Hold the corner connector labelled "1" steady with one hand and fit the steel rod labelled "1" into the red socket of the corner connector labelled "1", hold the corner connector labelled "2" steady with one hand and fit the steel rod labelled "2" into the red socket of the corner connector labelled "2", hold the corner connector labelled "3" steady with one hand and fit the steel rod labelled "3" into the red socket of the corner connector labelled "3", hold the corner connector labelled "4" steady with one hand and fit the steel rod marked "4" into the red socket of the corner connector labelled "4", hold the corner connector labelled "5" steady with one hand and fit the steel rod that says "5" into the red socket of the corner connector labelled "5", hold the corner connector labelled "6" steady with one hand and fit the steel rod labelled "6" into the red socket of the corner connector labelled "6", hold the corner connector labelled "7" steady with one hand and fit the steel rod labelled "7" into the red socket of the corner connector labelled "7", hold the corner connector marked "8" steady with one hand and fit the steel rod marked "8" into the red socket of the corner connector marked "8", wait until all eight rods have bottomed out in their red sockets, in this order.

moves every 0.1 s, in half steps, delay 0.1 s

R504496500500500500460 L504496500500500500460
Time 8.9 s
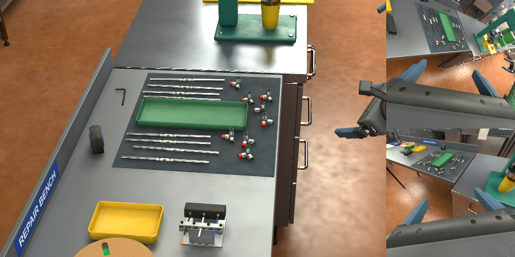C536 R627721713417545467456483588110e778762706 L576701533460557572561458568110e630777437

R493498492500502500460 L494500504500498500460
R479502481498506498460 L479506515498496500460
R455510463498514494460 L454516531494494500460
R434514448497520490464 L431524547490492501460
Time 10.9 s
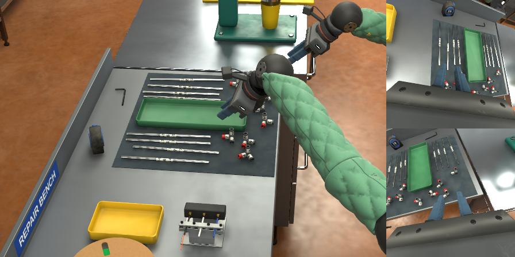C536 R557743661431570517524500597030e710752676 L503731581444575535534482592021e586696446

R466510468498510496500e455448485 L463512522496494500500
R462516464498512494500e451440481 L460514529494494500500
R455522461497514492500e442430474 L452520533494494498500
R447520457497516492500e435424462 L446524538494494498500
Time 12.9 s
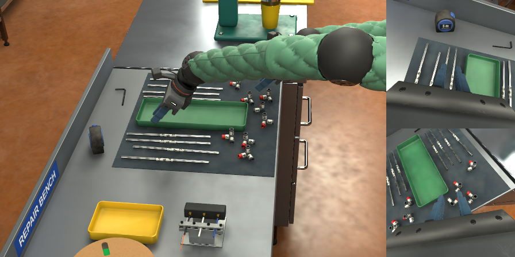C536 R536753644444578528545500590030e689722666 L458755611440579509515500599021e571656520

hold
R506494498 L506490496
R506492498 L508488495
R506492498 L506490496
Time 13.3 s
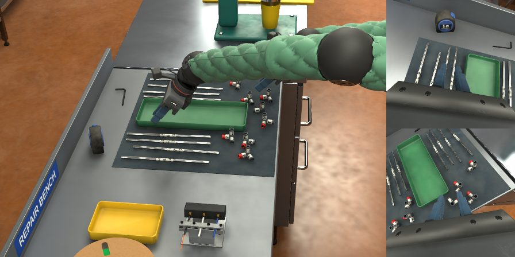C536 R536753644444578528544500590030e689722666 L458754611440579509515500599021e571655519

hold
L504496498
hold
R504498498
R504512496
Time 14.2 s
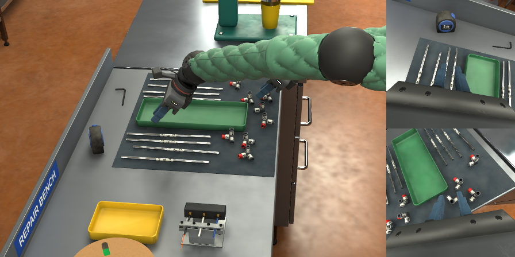C536 R537763643443578528544500590030e690727665 L458754610440579509515500599021e571655519

R504540498500500500500
R504522496
R504506498
hold
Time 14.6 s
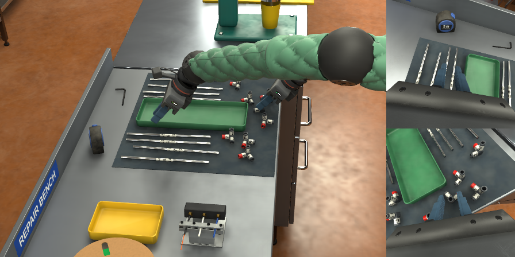C536 R537769642444578528544500590030e690730664 L458754610440579509515500599021e571655519

R504496500500500500470
hold
hold
hold
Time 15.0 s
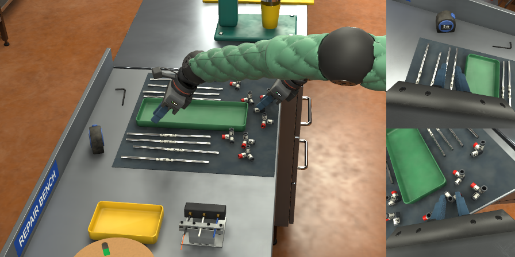C536 R537769642444578528544500590014e690730664 L458754610440579509515500599021e571655519

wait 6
R502492500
R504478502
R504460504500498500500
R507444520500490500500
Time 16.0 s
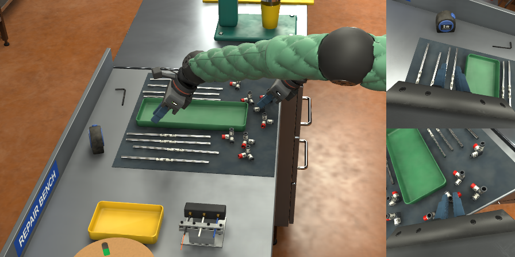C536 R537767643444578528544500590012e690729665 L458754610440579509515500599021e571655519

R513438539500482500500
R519448569500474500500
R522468585498468500500
R524486597498462500500
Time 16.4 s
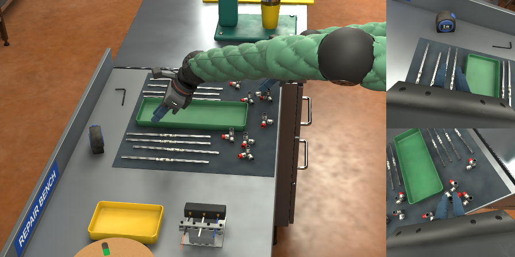C536 R539756652441578520531499595012e696725675 L458754610440579509515500599021e571655519

R524494597500460500500
R524502593500460502500
R524508587500464502500
R523522575500470500500
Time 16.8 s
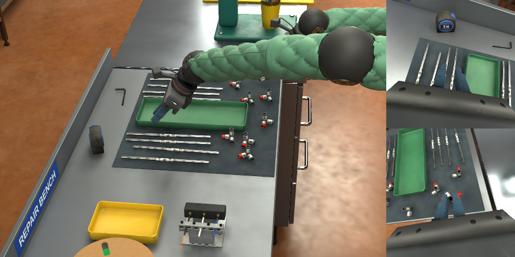C536 R543756672437578502504500600012e705726684 L458754610440579509515500599021e571655519

R518532555500478500500 L504494498
R512540529500486500500
R507540512
R504534500
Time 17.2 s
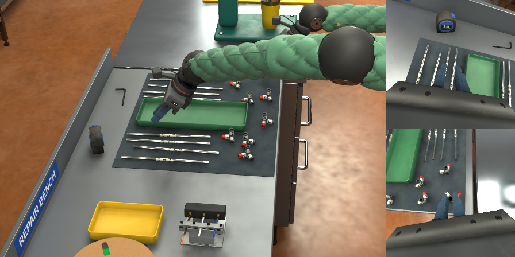C536 R546763682438578494490500600012e708729686 L458754610440579509515500599021e571655519

R504524500
R504510500
R502500500500500500518
hold
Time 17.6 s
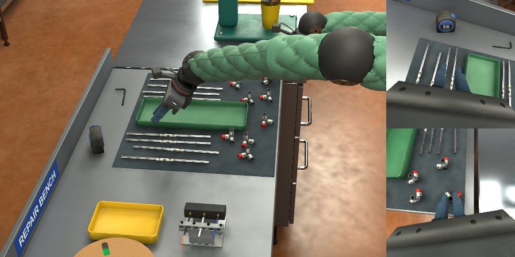C536 R546769682438578494490500599012e708732685 L458754610440579509515500599021e571655519

L504496500
hold
R504496500
hold
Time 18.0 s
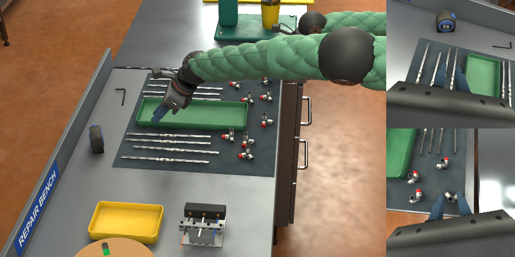C536 R546769682438578493490500599030e708732685 L458754610440579509515500599021e571655519

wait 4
R504494500
hold
hold
R504496500
hold
R504494500
R504484500500504502500
R502474502500508502500
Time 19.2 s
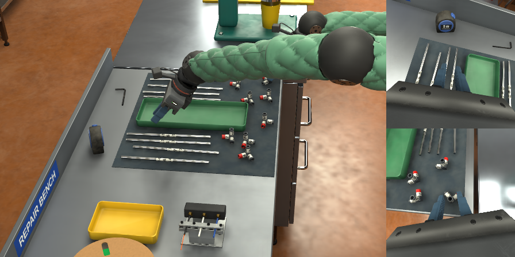C536 R546769682438578493490500599030e708732685 L458754611440579509515500599021e571655519

R500468504500518500500
R498466504500528500497
R498474504500534500500
R500484506500538500500
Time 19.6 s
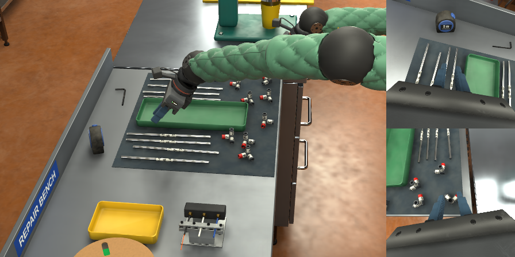C536 R545763683437578503505500600027e707728686 L458754611440579509515500599021e571655519

R501488508500540500500e470498470 L504494498
R498490506500538502500
R500492504502538502500
R500492506502540500500
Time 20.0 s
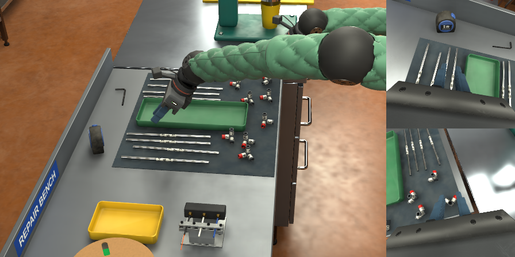C536 R545762685440578517529501596027e705727684 L458754610440579509515500599021e571655519

R500492506500540500500
R502496506500538500500
R504498506500538500500
R502496506502540500500
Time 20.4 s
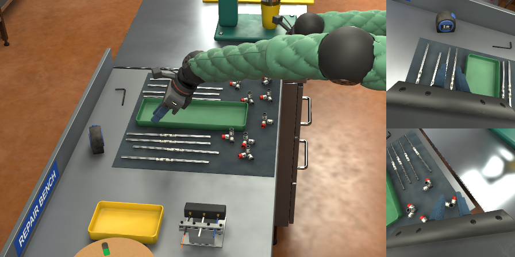C536 R544761687448578536557500582027e700725679 L458754610440579509515500599021e571655519

R502496504502540500500e450478447
R502496506500538500500e451466449
R504494504500532500500
R504494504500526500500
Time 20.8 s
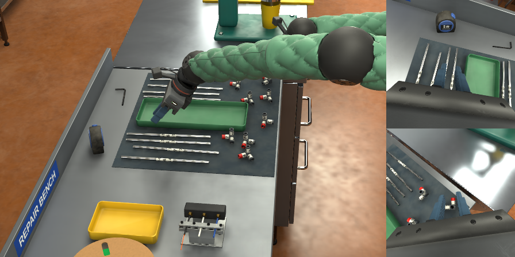C536 R544761687458577547575500566027e695720674 L458754610440579509515500599021e571655519

R504496500500516500500
R504496502500508500500
hold
hold
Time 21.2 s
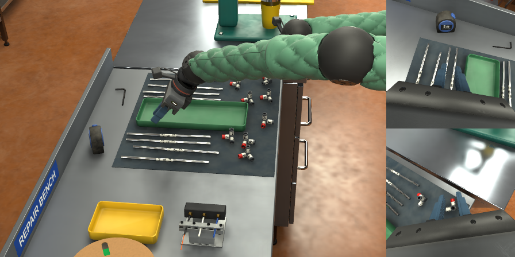C536 R544761688465578552583500555027e691718671 L458754610440579509515500599021e571655519

hold
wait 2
R502496498
hold
R504496498
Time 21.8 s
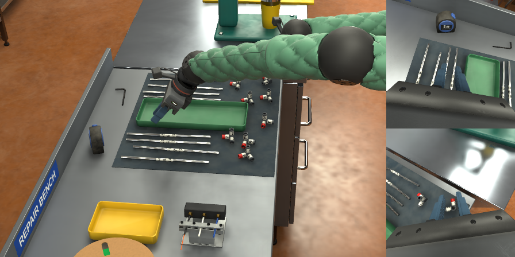C536 R544761688465577552583500556027e691718670 L458754610440579509515500599021e571655519

hold
hold
L504512496
L504532494
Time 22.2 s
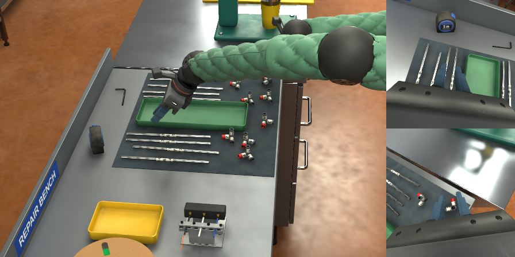C536 R544761688465577553583500556027e691718671 L458754610440579509515500599021e571655519

L503554492e486552533
L502560494e486556535
L501564492
L504552496500500500500
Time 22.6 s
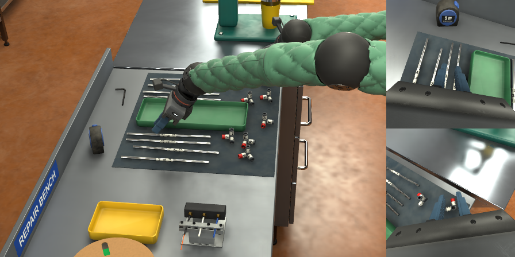C536 R544761688465577552583500556027e691718670 L458765609440579509515500599021e569660521

L506534496
L506516498
hold
hold
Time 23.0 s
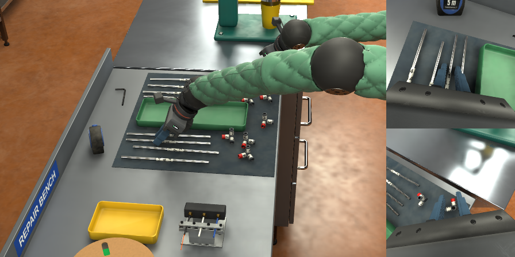C536 R544761688465577552583500556027e691718671 L458773609440579509515500599021e569663523

hold
R500516500 L502500498500500500479
R502534500
R502548500
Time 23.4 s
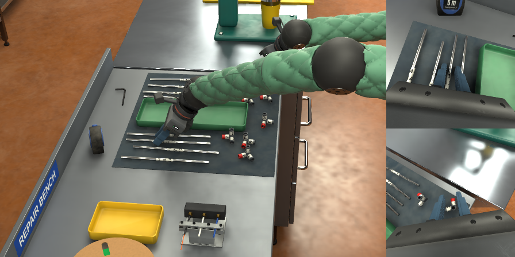C536 R544764688465578552583500556027e691720669 L458773609440579509515500599020e568664524

R502546500e482512469
R504536500e482500475
R504516502500500500473e482494477 L502498500
R504504500500500500500e482498475 L504482500
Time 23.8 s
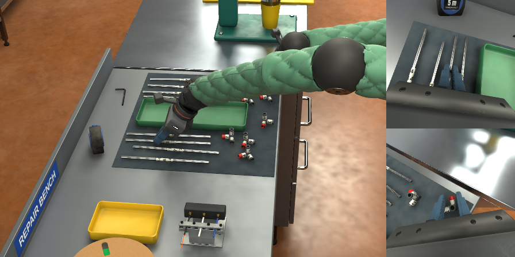C536 R544772688465577553583500556027e690721669 L458773609440579509514500599007e568664524

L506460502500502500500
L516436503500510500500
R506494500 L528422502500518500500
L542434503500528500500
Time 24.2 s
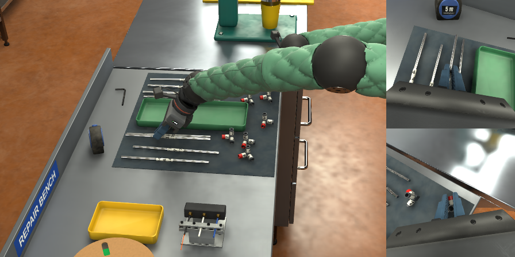C536 R543773688465577553583500556013e691720669 L459766609440579512519500598007e570658517

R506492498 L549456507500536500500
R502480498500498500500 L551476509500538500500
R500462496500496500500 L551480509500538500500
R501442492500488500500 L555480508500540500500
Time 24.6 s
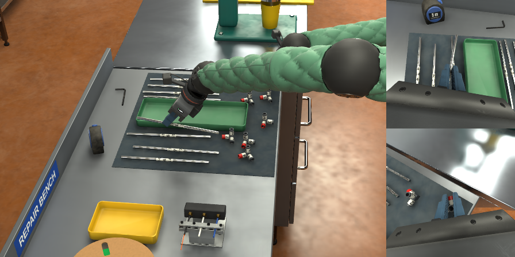C536 R544771688464577552583500556013e691718670 L469758611445579526542500591007e571656505

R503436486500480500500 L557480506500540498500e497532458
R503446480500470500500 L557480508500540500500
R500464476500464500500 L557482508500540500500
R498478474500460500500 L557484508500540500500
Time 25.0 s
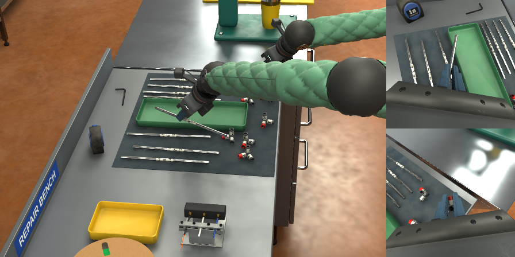C536 R544760684457577546572499569013e695715676 L479755613454580540566501575007e572660492

R498484474498460500500 L555486506500540498500
R498486474498460500500 L556488504500540498500
R500486474500460502500 L556488504502540500500
R502486472500460502500 L558488504502540500500e497526488
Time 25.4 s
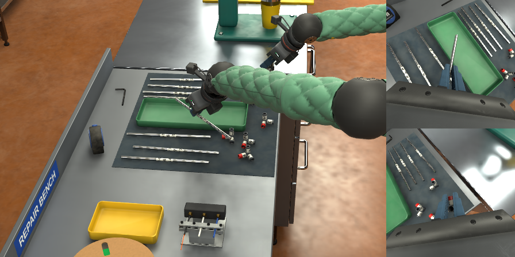C536 R543758680447578534553500585013e698715680 L488753614466580549582501557007e573665485

R502486472498460500500 L558490504500540500500e498520494
R502486474498460500500 L561490506500540500500e496518500
R502490474500462500500 L558494504500538500500e494516506
R502490470500460500500 L556494504500540500500e493514512
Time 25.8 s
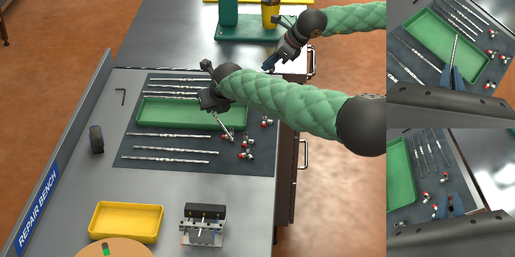C536 R542755674439577515524500597013e703716685 L501752615483579558596501528007e574669478

R502490470500460500500 L556494504500540500500e495508512
R504490474500460500500 L558498502500540498500e493506518
R504492474498462502500 L558498500500540498500e493498522
R504492472498462502500 L558498500500540500500e492496527
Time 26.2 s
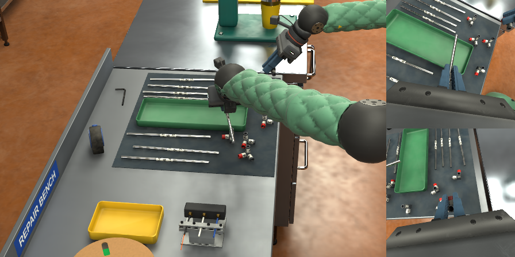C536 R542754668437578498496499600013e704718685 L512752616500579561600500500007e574670477

R506494472500460500500 L558498502500540500500
R506492472500460500500 L558498502498540500500
R506494472500460500500 L556498504500538500500e490494537
R506494472500462500500 L555498512500534500500e489488545
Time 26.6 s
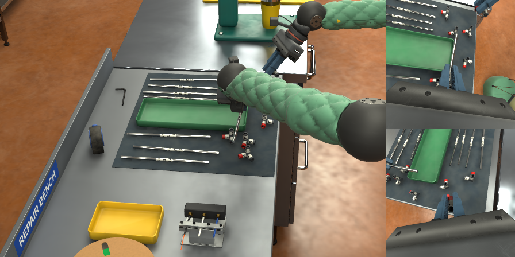C536 R543754662440577480469500595013e703720683 L523753617517580558596500472007e573670478

R508494471500460500500 L551496521500528500500e487488551
R508494473500462500500 L542498527498518500500
R508496473500460500500 L530496528e489484553
R506496472500460500500 L519494521500502500500e491482549
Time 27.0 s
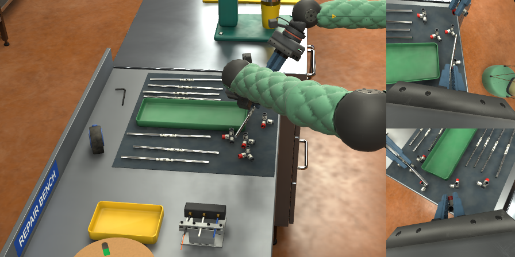C536 R543753657448577465444500583013e699722679 L532753622526580554590500456007e572666485

R508496473500460500500 L511494509e495482538
R508494471500460500500 Le494494530
R510494473500462500500
R510496475500464500500
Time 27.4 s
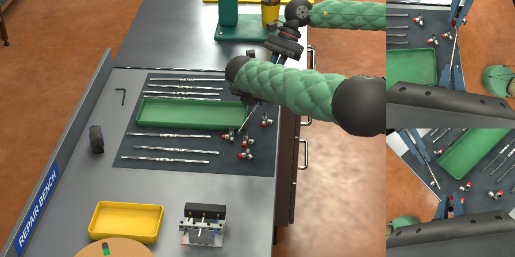C536 R544753652458577452425500566013e695721674 L534753624527580554590500456007e573663487

R511496477500466500500
R509496483500476500500
R507496491500486500500
R506496496500494500500
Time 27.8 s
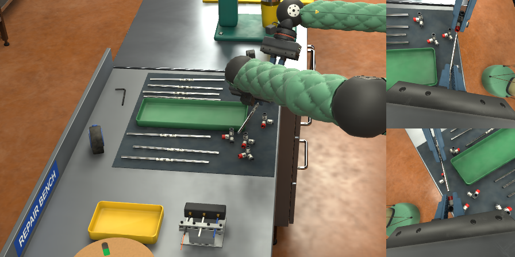C536 R545753648470577444412500547013e689719668 L534753624527580554590500456007e572663487

L504494500
hold
hold
hold
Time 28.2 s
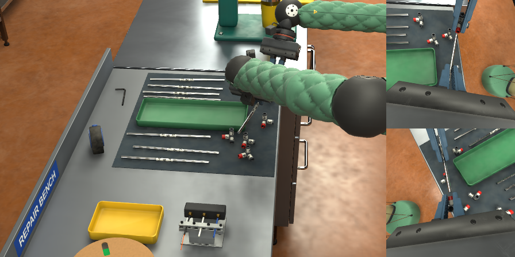C536 R545753647472577443410500544013e688718666 L534753624527580554590500456007e573663487

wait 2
R504496502 L504496500
hold
L502496500
hold
R506496500
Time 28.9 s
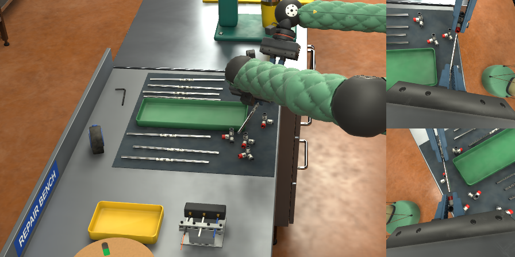C536 R545753647472577443410500544013e688718666 L534753624527580554590500456007e572663487

hold
L506494504
L509494507
L509492509
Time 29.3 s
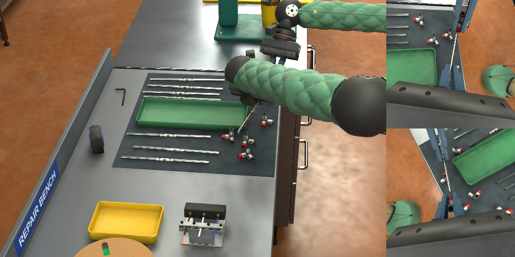C536 R545754648472577443410500544013e688718667 L534753625527580554590500456007e572663488

L509492509
L509492509
L509494509
L509494509
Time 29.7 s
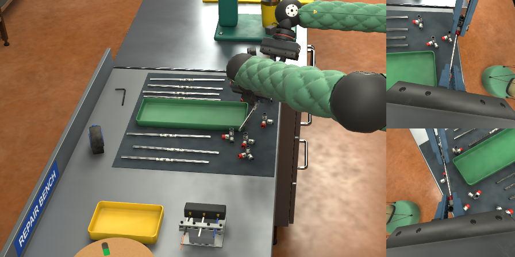C536 R545754648472577443410500544013e688718667 L535753627527580554590500456007e572662489

L509496509
L509496509
L509496509
L509496511
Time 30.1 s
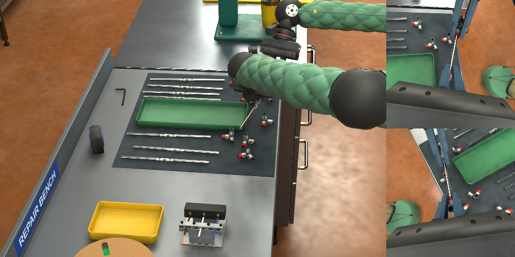C536 R546754648472578444410500545013e688718667 L536753629527580554590500456007e572661491

L511496513
L511494515
L509494511
hold
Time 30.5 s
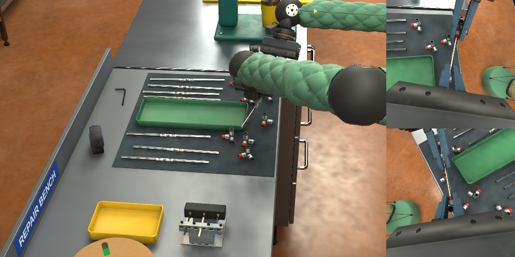C536 R546754649472578444411500545013e688718667 L537754631527580554590500456007e572661493

hold
L506494502502502500514
L504494498502502500513
L499498490
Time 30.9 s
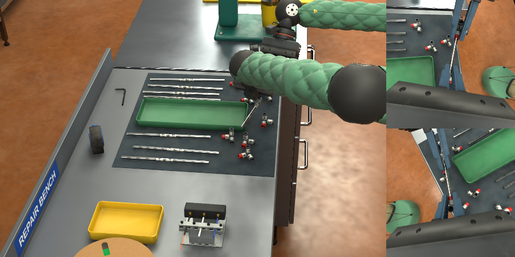C536 R545754648472578444410500544013e688718666 L537753631527580554589500455021e572661493

R504494500 L497504486
L499508488
L502508494
hold
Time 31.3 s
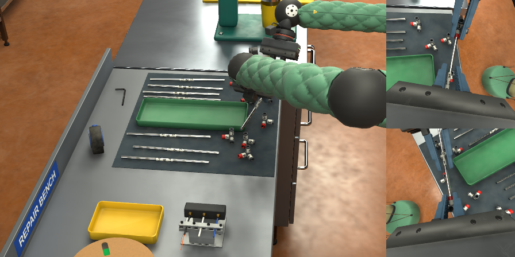C536 R545754647472578443410500544013e688718666 L536755629527580554589500455020e572662492

hold
hold
L504496498500500500480
hold
hold
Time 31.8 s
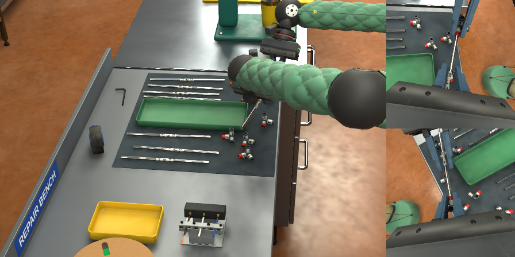C536 R545754648472578443410500544013e688718666 L536756629527580554589500455018e571663492

hold
hold
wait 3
L506494506
L511494515
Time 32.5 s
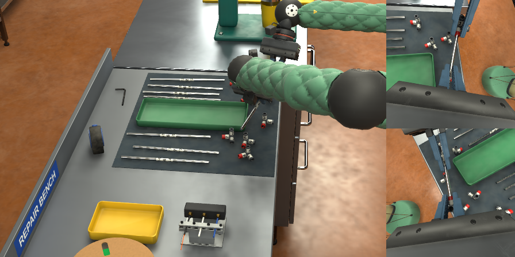C536 R545754648472578443410500544013e688718666 L536756629527579554589500455007e571663492

L516494523
L518492527
L520492527
L518492525
